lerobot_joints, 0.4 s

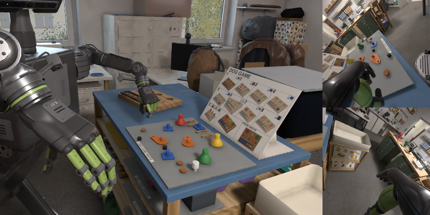R joints 57 72 -17 130 -101 103 -135, 375 -317 258, 0 0 -100, 100 0 0, 96, tips 15 -12 123, 21 106 124, 4 106 125, -13 107 122, -28 104 102. L joints 95 116 -105 125 108 -54 -46, 269 398 60, 0 0 -100, -70 71 0, 19, tips 17 -23 106, 17 -71 108, 7 -43 74, -10 -40 66, -21 -39 60. Torso joints 414. Base. Camera 594 -638 526, -22 91 -36, 97 25 4
{"right_j1.pos": 56.6, "right_j2.pos": 72.3, "right_j3.pos": -17.1, "right_j4.pos": 130.4, "right_j5.pos": -100.7, "right_j6.pos": 103.2, "right_j7.pos": -135.2, "right_grip.pos": 100, "right_thumb_x.pos": 14.9, "right_thumb_y.pos": -12.0, "right_thumb_z.pos": 123.1, "right_index_x.pos": 21.1, "right_index_y.pos": 105.6, "right_index_z.pos": 124.2, "right_middle_x.pos": 4.0, "right_middle_y.pos": 106.3, "right_middle_z.pos": 125.3, "right_ring_x.pos": -12.5, "right_ring_y.pos": 106.7, "right_ring_z.pos": 121.6, "right_little_x.pos": -28.1, "right_little_y.pos": 104.4, "right_little_z.pos": 102.2, "left_j1.pos": 95.1, "left_j2.pos": 116.3, "left_j3.pos": -105.4, "left_j4.pos": 125.1, "left_j5.pos": 107.7, "left_j6.pos": -53.9, "left_j7.pos": -45.6, "left_grip.pos": 20, "left_thumb_x.pos": 17.4, "left_thumb_y.pos": -23.0, "left_thumb_z.pos": 106.1, "left_index_x.pos": 17.0, "left_index_y.pos": -71.0, "left_index_z.pos": 107.9, "left_middle_x.pos": 6.6, "left_middle_y.pos": -43.5, "left_middle_z.pos": 74.2, "left_ring_x.pos": -9.6, "left_ring_y.pos": -40.0, "left_ring_z.pos": 66.0, "left_little_x.pos": -21.5, "left_little_y.pos": -39.1, "left_little_z.pos": 59.6, "t1.pos": 414.4, "forward.pos": 0.0, "left.pos": 0.0, "turn_left.pos": 0.0}

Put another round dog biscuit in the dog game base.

{"right_j1.pos": 57.0, "right_j2.pos": 72.1, "right_j3.pos": -17.2, "right_j4.pos": 130.3, "right_j5.pos": -100.6, "right_j6.pos": 103.6, "right_j7.pos": -135.2, "right_grip.pos": 100, "right_thumb_x.pos": 14.9, "right_thumb_y.pos": -12.0, "right_thumb_z.pos": 123.1, "right_index_x.pos": 21.1, "right_index_y.pos": 105.6, "right_index_z.pos": 124.3, "right_middle_x.pos": 3.9, "right_middle_y.pos": 106.3, "right_middle_z.pos": 125.3, "right_ring_x.pos": -12.6, "right_ring_y.pos": 106.7, "right_ring_z.pos": 121.6, "right_little_x.pos": -28.2, "right_little_y.pos": 104.3, "right_little_z.pos": 102.2, "left_j1.pos": 94.7, "left_j2.pos": 109.6, "left_j3.pos": -109.7, "left_j4.pos": 127.4, "left_j5.pos": 107.0, "left_j6.pos": -51.6, "left_j7.pos": -49.3, "left_grip.pos": 20, "left_thumb_x.pos": 17.3, "left_thumb_y.pos": -23.0, "left_thumb_z.pos": 106.1, "left_index_x.pos": 17.0, "left_index_y.pos": -71.0, "left_index_z.pos": 107.9, "left_middle_x.pos": 6.6, "left_middle_y.pos": -43.8, "left_middle_z.pos": 73.8, "left_ring_x.pos": -9.6, "left_ring_y.pos": -39.9, "left_ring_z.pos": 65.5, "left_little_x.pos": -21.7, "left_little_y.pos": -39.1, "left_little_z.pos": 59.3, "t1.pos": 413.0, "forward.pos": 0.0, "left.pos": 0.1, "turn_left.pos": 0.0}
